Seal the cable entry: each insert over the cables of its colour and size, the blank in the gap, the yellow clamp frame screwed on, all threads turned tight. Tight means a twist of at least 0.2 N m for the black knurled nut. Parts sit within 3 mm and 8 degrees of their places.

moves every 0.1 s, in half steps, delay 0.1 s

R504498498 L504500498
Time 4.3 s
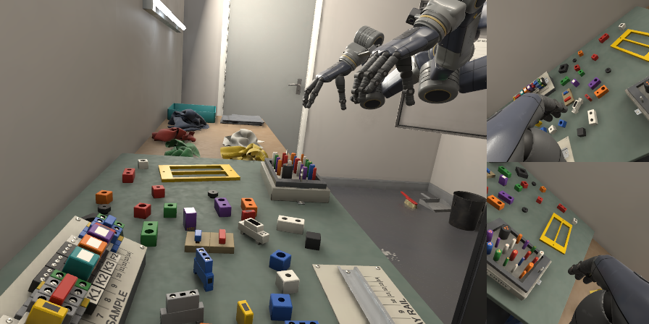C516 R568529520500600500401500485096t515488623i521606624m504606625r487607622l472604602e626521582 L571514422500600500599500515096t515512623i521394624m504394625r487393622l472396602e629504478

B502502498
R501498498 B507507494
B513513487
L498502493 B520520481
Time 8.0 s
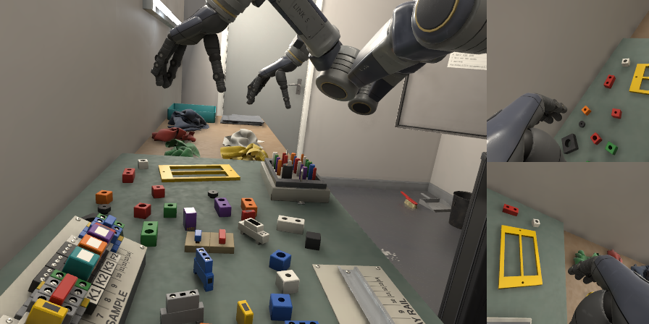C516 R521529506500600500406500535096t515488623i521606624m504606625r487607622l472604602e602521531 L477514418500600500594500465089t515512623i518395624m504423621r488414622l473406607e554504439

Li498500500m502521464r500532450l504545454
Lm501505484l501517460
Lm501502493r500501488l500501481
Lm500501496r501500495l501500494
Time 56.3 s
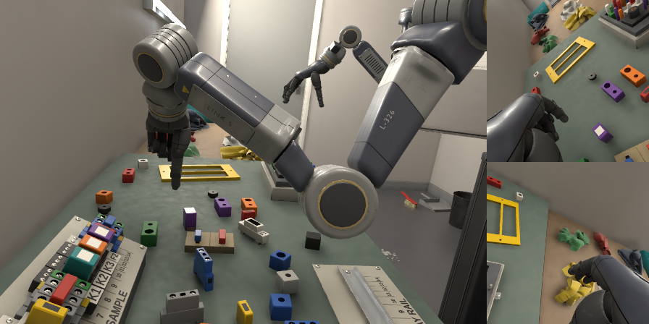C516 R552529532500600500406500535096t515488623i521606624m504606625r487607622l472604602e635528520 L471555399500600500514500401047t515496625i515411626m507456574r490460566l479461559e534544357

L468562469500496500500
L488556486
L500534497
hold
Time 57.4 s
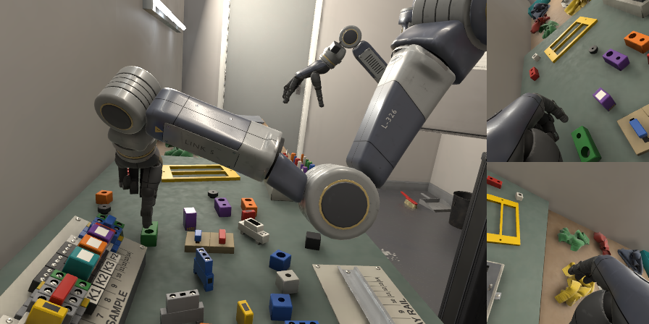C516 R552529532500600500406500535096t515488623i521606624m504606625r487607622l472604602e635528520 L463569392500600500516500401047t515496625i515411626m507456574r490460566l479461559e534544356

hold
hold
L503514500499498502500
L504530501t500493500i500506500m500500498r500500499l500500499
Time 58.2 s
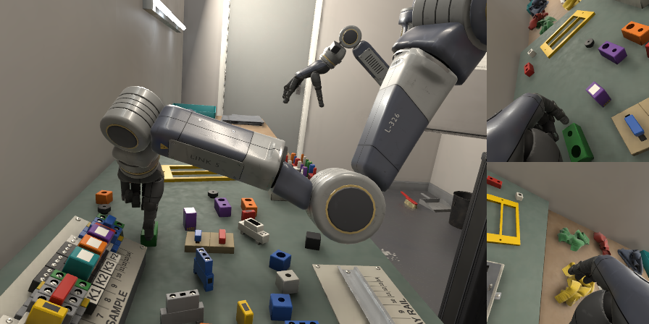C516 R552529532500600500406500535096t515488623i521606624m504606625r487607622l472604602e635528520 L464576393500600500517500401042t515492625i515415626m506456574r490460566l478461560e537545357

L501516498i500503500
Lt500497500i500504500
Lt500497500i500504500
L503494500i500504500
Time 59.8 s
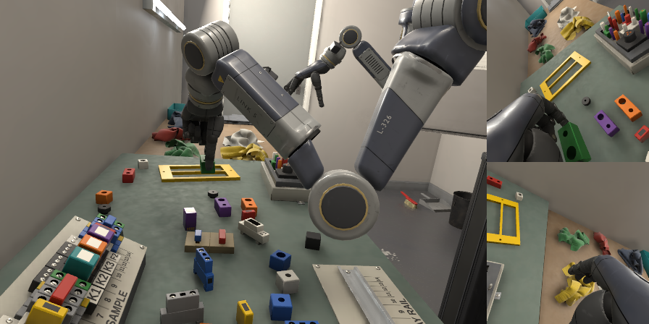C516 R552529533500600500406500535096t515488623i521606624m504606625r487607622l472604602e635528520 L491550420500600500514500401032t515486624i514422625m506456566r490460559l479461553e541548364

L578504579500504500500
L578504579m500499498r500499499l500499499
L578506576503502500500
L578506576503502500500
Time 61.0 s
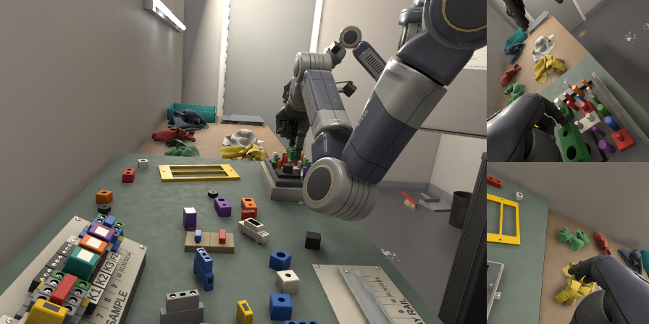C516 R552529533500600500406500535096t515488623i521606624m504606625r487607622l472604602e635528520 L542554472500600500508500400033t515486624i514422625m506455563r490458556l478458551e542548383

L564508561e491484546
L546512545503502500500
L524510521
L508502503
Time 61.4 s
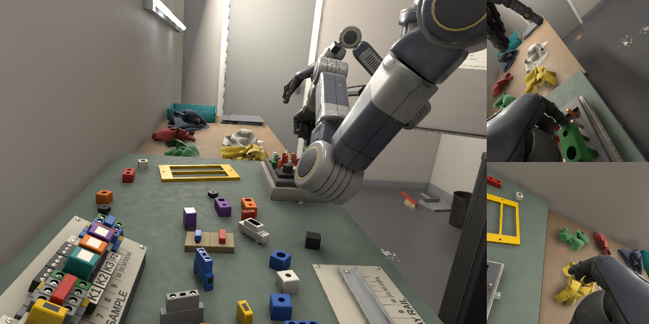C516 R552529533500600500406500535096t515488623i521606624m504606625r487607622l472604602e635528520 L553557483500600500507500400033t515486624i514422625m506455563r490458556l478458551e541545391

hold
hold
hold
Lt500477496i503523495r499499500
hold
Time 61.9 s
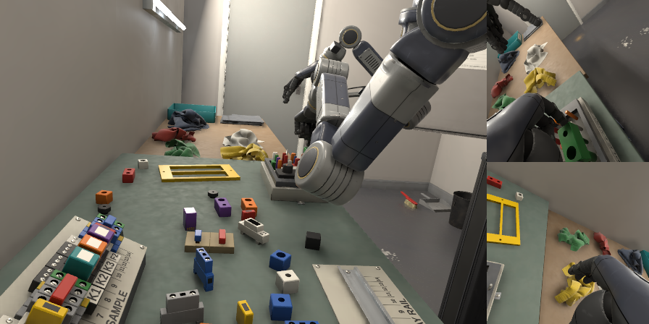C516 R552529533500600500406500535096t515488623i521606624m504606625r487607622l472604602e635528520 L553557483500600500507500400033t515486624i514422625m506455563r490458556l478458551e541546391

L501500496
hold
hold
L500498497
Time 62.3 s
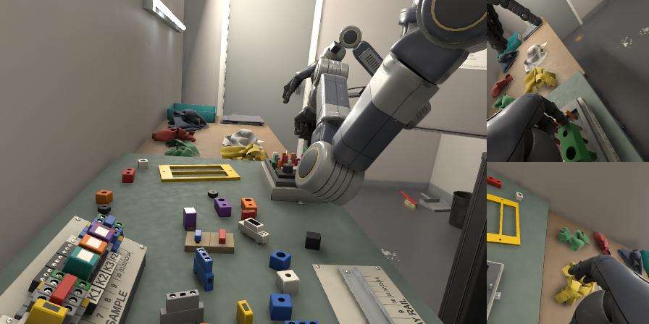C516 R552529533500600500406500535096t515488623i521606624m504606625r487607622l472604602e635528520 L553557482500600500507500400033t513486624i515422625m506455563r490457556l478458551e541546391

hold
L500502500
L498508503500496500500
L499516504
L502522501
L501518498t501488499i502512499
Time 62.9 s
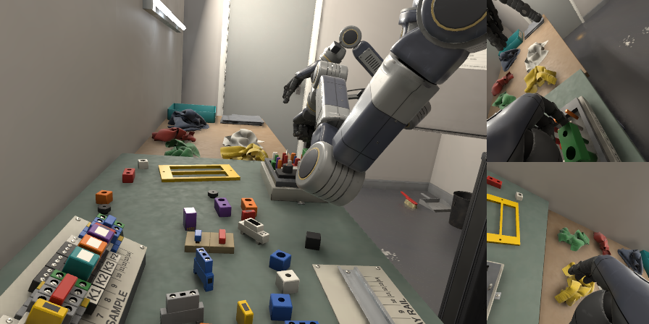C516 R552529533500600500406500535096t515488623i521606624m504606625r487607622l472604602e635528520 L552560484500600500509500400033t513486624i515422625m506455563r490457556l478458551e542546390

Lt501500500i500501500
Lt500502500i500499500
Lt500503500i499497500
Lt500503500i500497500
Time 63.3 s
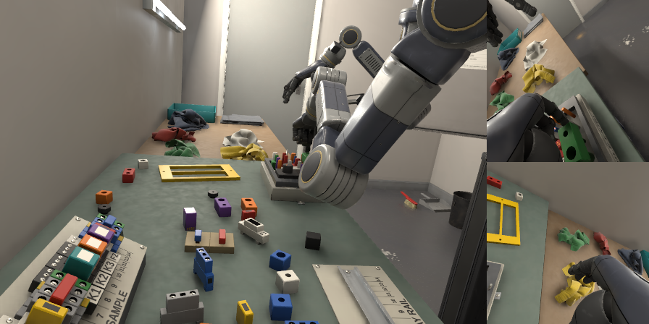C516 R552529533500600500406500535096t515488623i521606624m504606625r487607622l472604602e635528520 L552561484500600500509500400036t514488624i515420625m506455563r490457556l478458551e542547390

Lt500506500i500493500m500501503r500501502l500501501
Lt501504500m500500506r500502504l501503503
Lt501502500i500497500m500500506r500501503l500501504
Lm500500506r500501506l501501503
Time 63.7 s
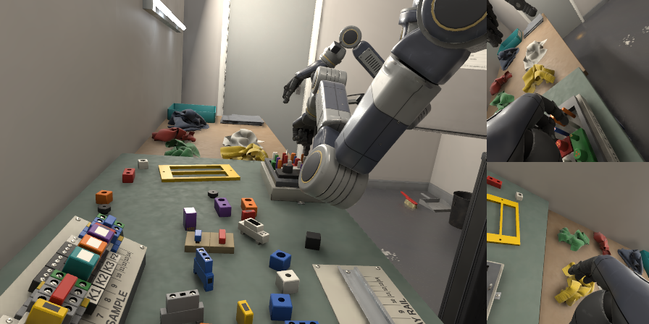C516 R552529533500600500406500535096t515488623i521606624m504606625r487607622l472604602e635528520 L552561484500600500509500400044t514493624i515414626m506456567r490459559l478460553e542547390

Lm500501505l501500506
Lm500501504r500501505
Lm500500503
Lr500500502
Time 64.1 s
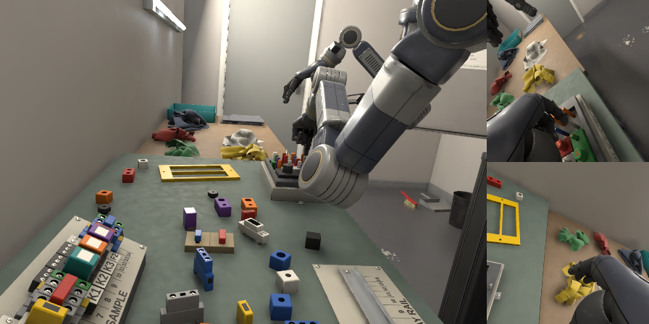C516 R552529533500600500406500535096t515488623i521606624m504606625r487607622l472604602e635528520 L552561484500600500509500400043t515493624i515414626m506457573r490460565l479461559e542547390

hold
hold
L496486479500502500500t500492500i500507500
L490474457500506500500t501498500i501501500
L483480430500512500500t501491500i501508500m500500498r500500499l500500499
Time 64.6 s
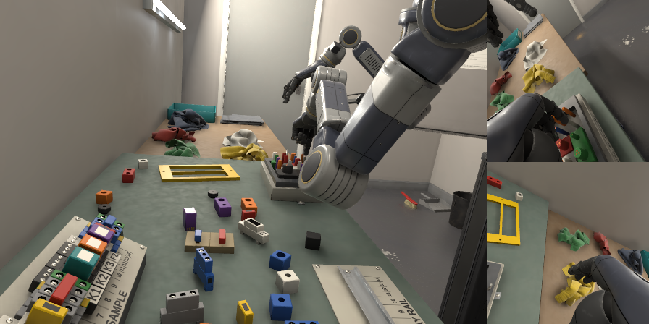C516 R552529533500600500406500535096t515488623i521606624m504606625r487607622l472604602e635528520 L551559481500600500507500400038t515490624i515417626m506456574r490459566l479460559e543547387

L478494409500516500500t500497500i500504500m500501500r500501500l500501500
L475500399499518502500m500500501
L475500396499520502500t500497500i500504500m500500501r500500501
L474500398500520500500t500497500
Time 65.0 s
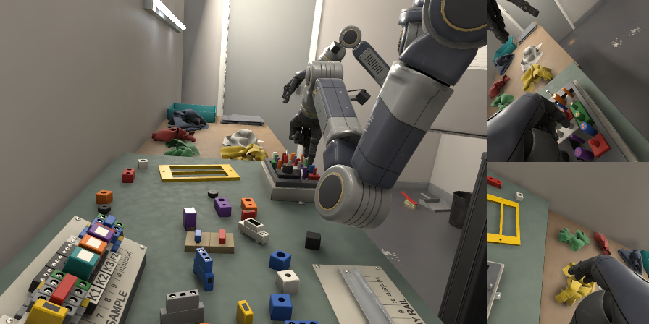C516 R552529532500600500406500535096t515488623i521606624m504606625r487607622l472604602e635528520 L546558462500600501495501400031t515486624i515422626m506457574r490460566l478461559e553553373

L474502398498520499500t500499500
L474504398497520500500t501491499i501511498m500500498r500500499l500499499
L474504398497518500500t500498500i500501500m499500500r501500500l501500500
L474506398497518500500i500498500m500500501r501500500
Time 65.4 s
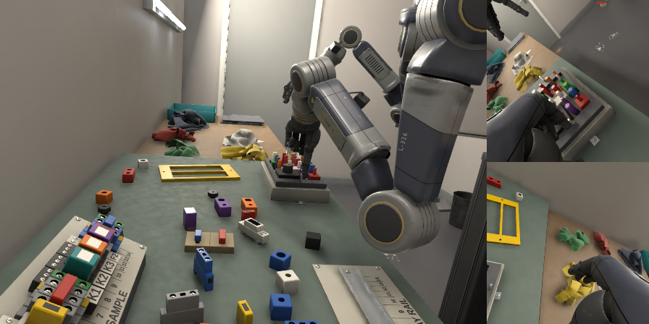C516 R552529533500600500406500535096t515488623i521606624m504606625r487607622l472604602e635528520 L540558440500600501481501402022t515480624i516429625m506456573r490460566l478461559e568555367

L476506402500518500500m500500501r500500501
L484504431500514500500
L490502463497508500500t500501500
L494502478497504500500
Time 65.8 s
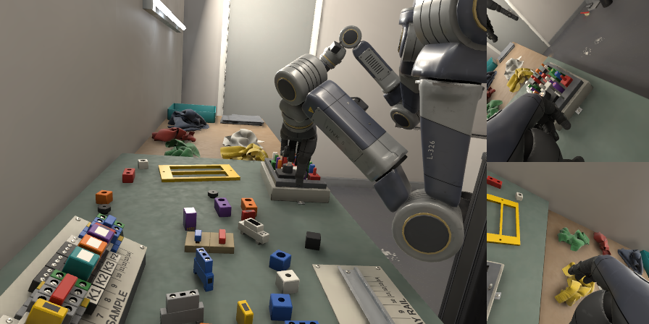C516 R552529533500600500406500535096t515488623i521606624m504606625r487607622l472604602e635528520 L536559423500600501471501404026t515481624i515425625m506456574r490460566l479461559e574555368

L496502479498504499500
L497502480
L497500480500504500500
L497500480
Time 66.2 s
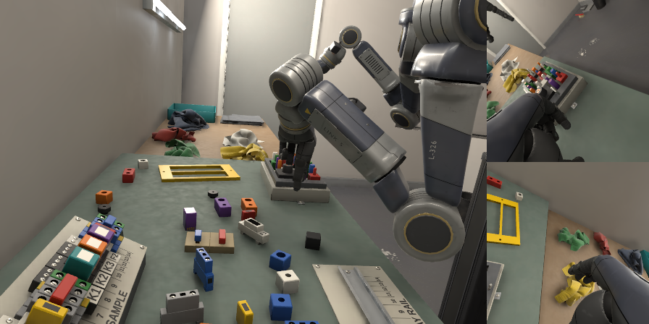C516 R552529533500600500406500535096t515488623i521606624m504606625r487607622l472604602e635528520 L534559420500600501468500405026t515482624i515425625m506456574r490460566l479461559e574555368

L496500479500502500500e493500492
L492500481500504500500e488500483
L491498478499504502500e482498471
L494502471500504500500e487496460
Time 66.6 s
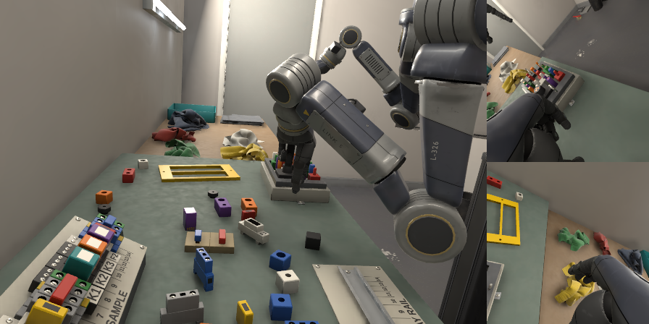C516 R552529533500600500406500535096t515488623i521606624m504606625r487607622l472604602e635528520 L533559416499600501466500406026t515482624i515425625m506456574r490460566l479461559e572555365

L491506446500510500500e484494441
L482508414498516499500e479486414
L478510399500518497500e480476400
L474512398501518498500e486468402
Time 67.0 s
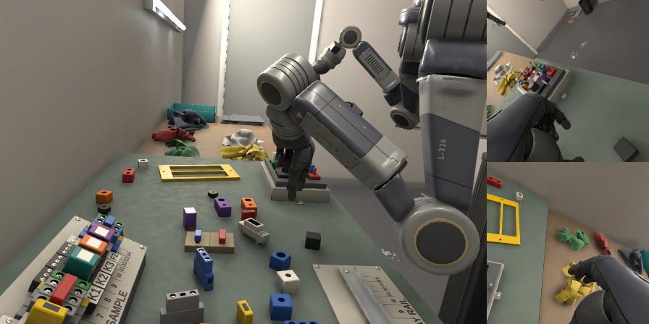C516 R552529533500600500406500535096t515488623i521606624m504606625r487607622l472604602e635528520 L529560403500600500457500410026t515482624i515424625m506456574r490460566l479461559e568552348

L473522402500518500500e494460401
L477530408500518500500e498450399
L482534424500516500500e500448410
L486530445499512502500e497452430
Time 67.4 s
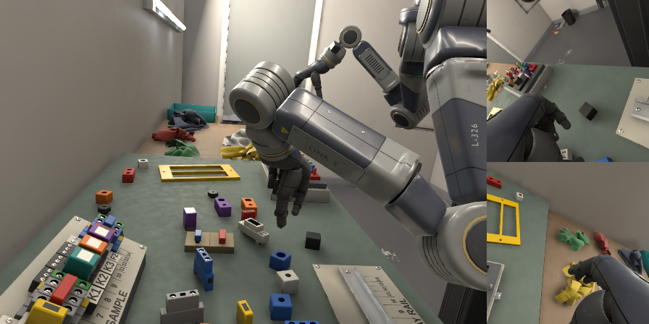C516 R552529532500600500406500535096t515488623i521606624m504606625r487607622l472604602e635528520 L524566382500600501446501416026t515482624i515425625m506456574r490460566l479461559e568542328

L493518470e497470460
L500506490500502500500e498488486
hold
L502498501
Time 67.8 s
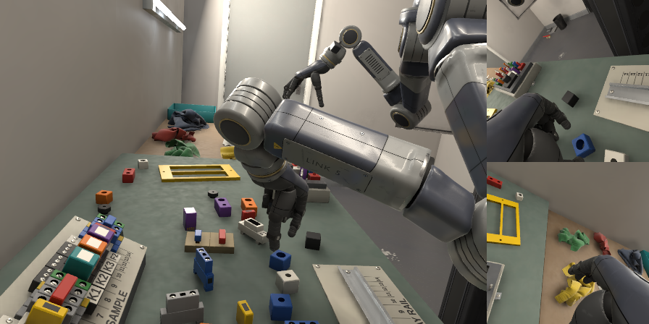C516 R552529532500600500406500535096t515488623i521606624m504606625r487607622l472604602e635528520 L522569377500600500442500419026t515482624i515424625m506456574r490460566l479461559e567538322

L502500501t500497500i500503500
L502512501500502500500t500495499i500504499r500500499e499492492
L502526501500504500500t500497500i500502500e496484482
L502530501t500495499i500505499e496484482
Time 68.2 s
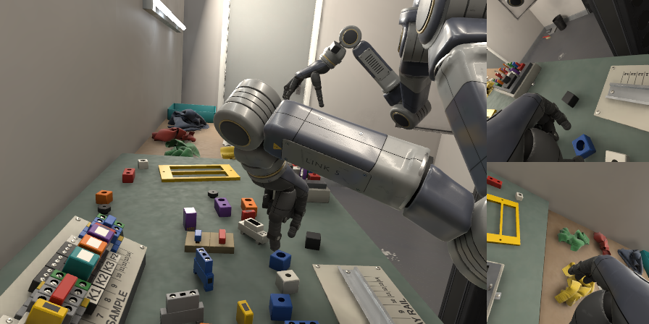C516 R552529532500600500406500535096t515488623i521606624m504606625r487607622l472604602e635528520 L522571377500600500441500419022t515478624i516427625m506456574r490460566l479461559e567536320

L501528498t501489498i501511498m500500497r500500497l500500498e500488487
L501526498t500497500i500503500m500500501r500500501l500499500e500490490
L501526498t499499501i499501501m500500501r500500501e499492492
L503516500t499501501i499495501l500500501e499496494
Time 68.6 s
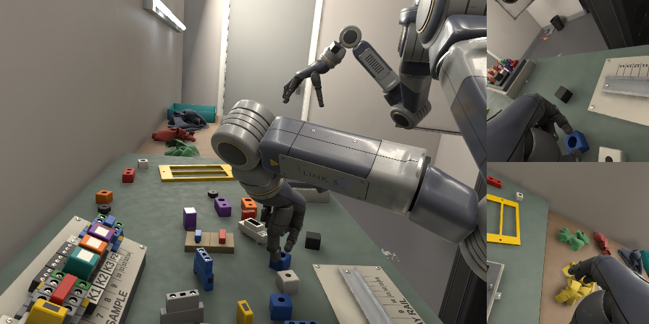C516 R552529532500600500406500535096t515488623i521606624m504606625r487607622l472604602e635528520 L522578377500600500441500420012t516472623i516433624m506457573r490460565l479461559e567534318

Lt500496499i500505499m500500499
Lt501492498i501509498m500500497r500500497l500500498
L501496498t501492498i501510498
L501474498t501491498i501509498m500500497r500500497l501500497e487478480
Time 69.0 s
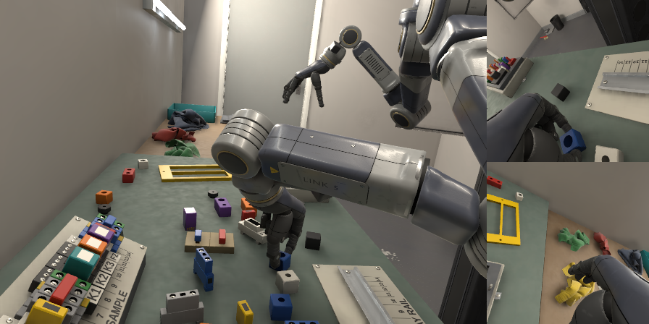C516 R552529532500600500406500535096t515488623i521606624m504606625r487607622l472604602e635528520 L522579377500600500441500420012t515472624i515433625m506457573r490460566l479461559e567534318

L502448501t501490498i501510498m500500497r500500497l501500498e473456462
L506426515500496500500t501488497i501511497m500500497l500500498e472460471
L512418534500492500500t501487497i501512497m500500497r500500497l500499498e475480486
L521432558500486500500t501486496i502514496m500500497r500499498l500499498
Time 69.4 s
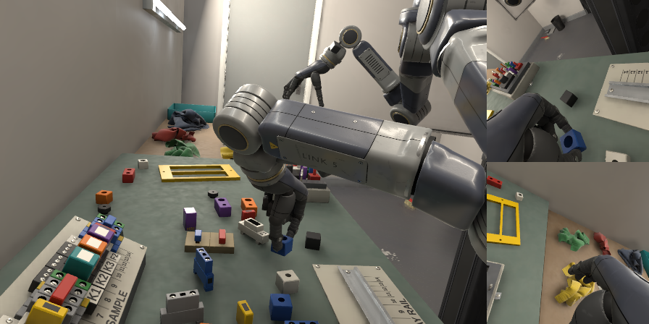C516 R552529532500600500406500535096t515488623i521606624m504606625r487607622l472604602e635528520 L523567379500600500442500418011t515471624i515434625m506457569r490460561l479461556e561527312

L529456582500482500500t501484496i502515496r500499498l500499498
L532476594500480500500i503516495m500499498r500499498l500499498
L533488597502478501500t502482495i503517495m500499498
L533494597502478501500t502481494i503519494m500499498r499499498l500499498
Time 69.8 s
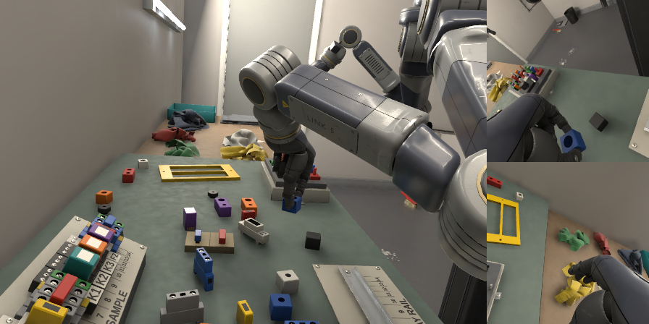C516 R552529532500600500406500535096t515488623i521606624m504606625r487607622l472604602e635528520 L529558397500600499454499411011t515471624i515434625m507456566r490459559l478459553e554532318

L533496597503478500500t502480493i503520493
L533496597501478498500
L533494597500480500500m500500499r500499499
L533494597502480501500
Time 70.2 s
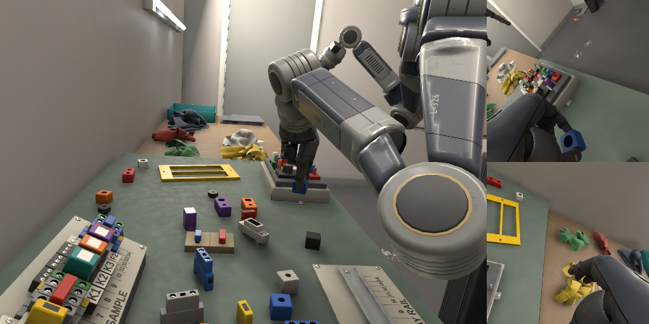C516 R552529532500600500406500535096t515488623i521606624m504606625r487607622l472604602e635528520 L536557419500600500468500405011t515470624i516434625m507455564r490458557l478458552e544538331

L533496597502478501500e470536590
L533496597502478501500e476534599
L533496597502480501500
L531496596502480501500
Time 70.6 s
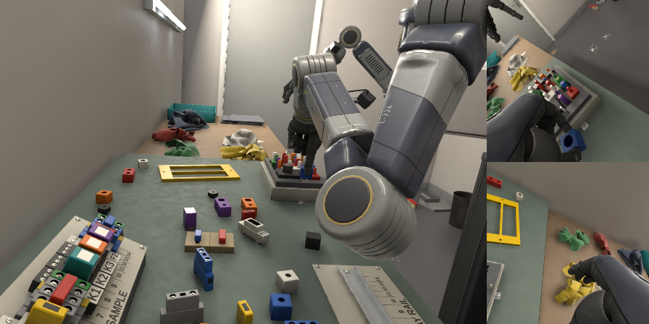C516 R552529533500600500406500535096t515488623i521606624m504606625r487607622l472604602e635528520 L543556440500600500483500401011t515470624i516434625m507455563r490458557l478458551e537545352

L531496596500478500500
L529496594500478500500
L528498593502480501500
L526502579503482502500e477480578
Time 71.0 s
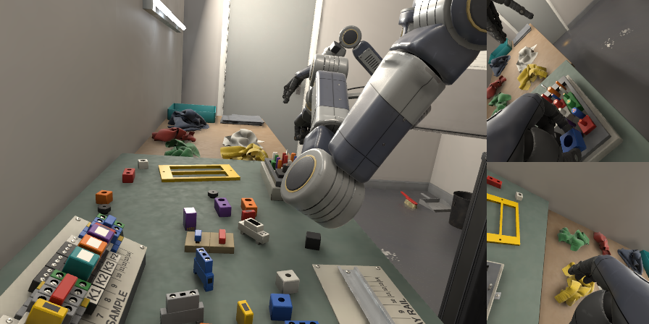C516 R552529533500600500406500535096t515488623i521606624m504606625r487607622l472604602e635528520 L549556459500600499497499400011t515470624i516434625m507455563r490458557l478458551e531544369

L520506557502486501500
L508504529
L501502508
hold
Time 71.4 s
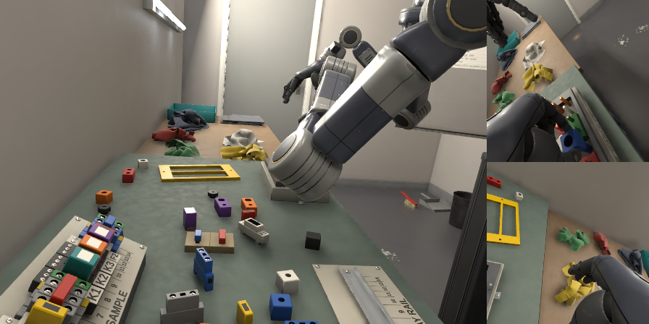C516 R552529533500600500406500535096t515488623i521606624m504606625r487607622l472604602e635528520 L554556473500600499506500400011t515470624i516434625m507455563r490458557l478458551e528540382

hold
hold
hold
L497508498502498501500
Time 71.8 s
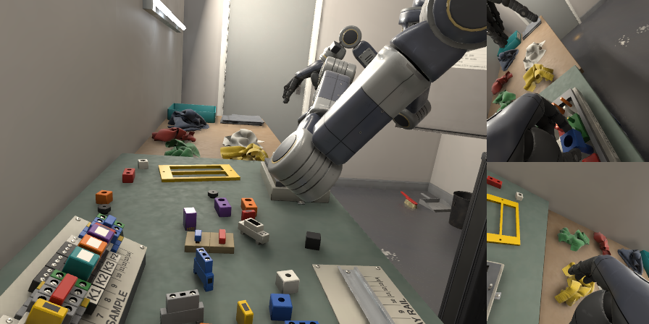C516 R552529533500600500406500535096t515488623i521606624m504606625r487607622l472604602e635528520 L554557473500600500506500400011t515470624i516434625m507455563r490458557l478458551e528540382

L494516498
L497520498
L500520497t502485496i502516496r500499499
Lt500495499i500505499r500500499
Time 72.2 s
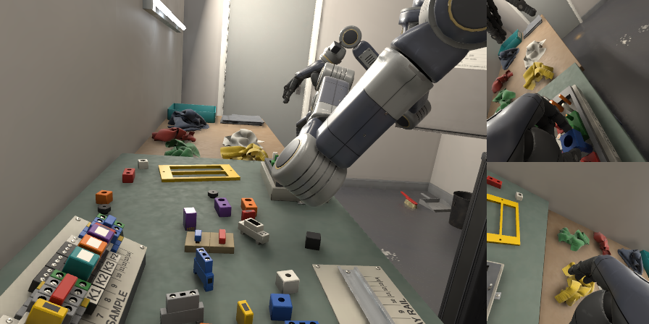C516 R552529533500600500406500535096t515488623i521606624m504606625r487607622l472604602e635528520 L553561473499600500507500400011t515470624i516434625m507455563r490458557l478458551e530542379

Lt500501500i500499500r500501500
L501500498500500500500t500502500i500498500r500501500
Lt500503500i500497500
Lt500504500i500497500
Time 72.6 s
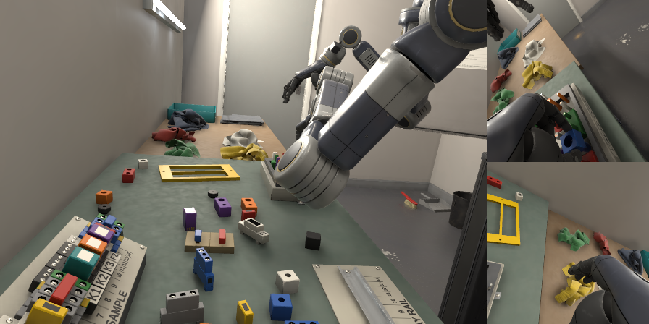C516 R552529533500600500406500535096t515488623i521606624m504606625r487607622l472604602e635528520 L553562473500600500507500400015t515473624i516431625m507455563r490458556l478458551e530542379

Lt500503500i500497500
hold
Li500497500
hold
hold
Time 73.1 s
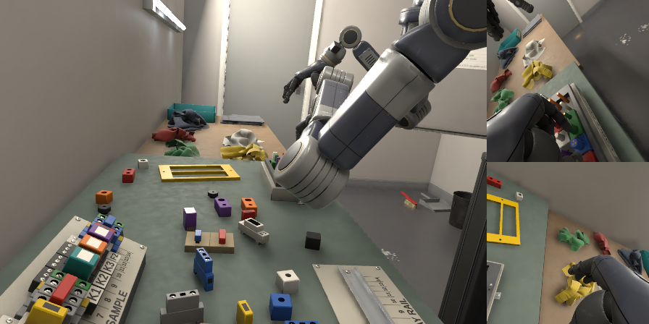C516 R552529533500600500406500535096t515488623i521606624m504606625r487607622l472604602e635528520 L553561473500600500507500400019t515476624i516428625m507455563r490458556l478458551e530542379

hold
L480486490500494500500t500505500i500496500m500501503r500501502l500501501
L458474483500486500500t500506500i500495500m500501506r500501504l500501504
L430482473500478500500i500498500m500501507l500501503
L409494465500472500500m500500506r500501506l501501505
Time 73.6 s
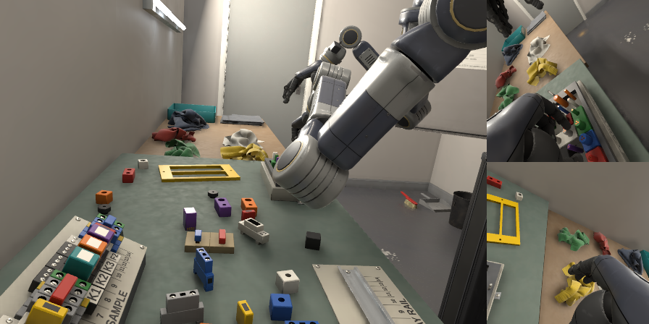C516 R552529533500600500406500535096t515488623i521606624m504606625r487607622l472604602e635528520 L546558471500600500514500401025t515480624i516424625m507457567r490459559l478459554e529542376

L400500460500470500500i499501500m500500505l500500503e502504457
L397502461500470500500r500500504l500500503e500502463
L396506462500470500500r500500502l500500502e501502468
L398508463500468500500m500500501r500500502e502500474
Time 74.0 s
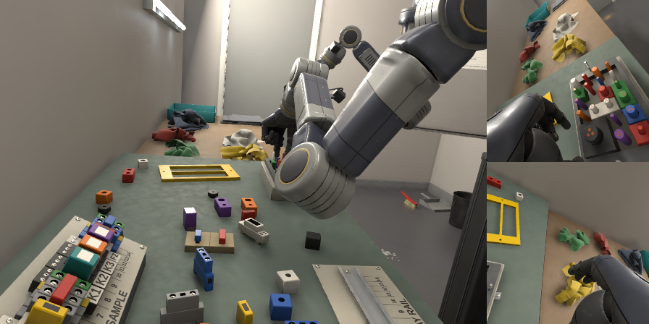C516 R552529533500600500406500535096t515488623i521606624m504606625r487607622l472604602e635528520 L524559463500600500536500407026t515481624i515424625m507457573r490460564l478460558e530543368

L399508462500468500500e500498477
L399508462499470502500e496496482
L399510462499470502500l501501501e494494485
L399510462502468501500e491492488
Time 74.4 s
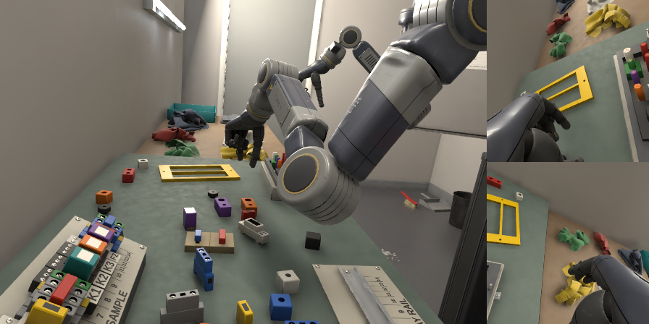C516 R552529533500600500406500535096t515488623i521606624m504606625r487607622l472604602e635528520 L501561455500600500557500418026t515481624i515424625m507457574r490460566l478460559e530542364

L399510462502468501500
L400510463500470500500
L400510463500470500500
L400510463499470502500
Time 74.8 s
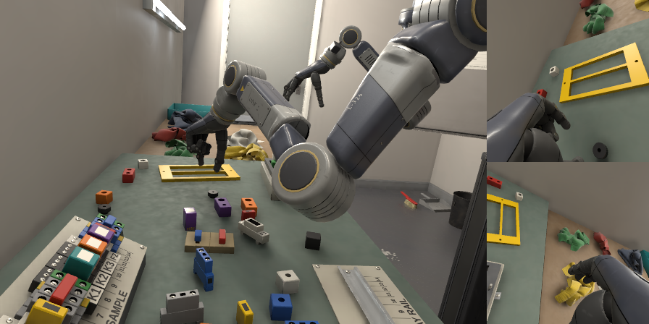C516 R552529533500600500406500535096t515488623i521606624m504606625r487607622l472604602e635528520 L481563449501600500573500431026t515481624i515424625m507457574r490460566l479461560e527541363

L399510462500468503500
L399510462500468503500e468474506
L400510463500470500500
L400508463500470500500
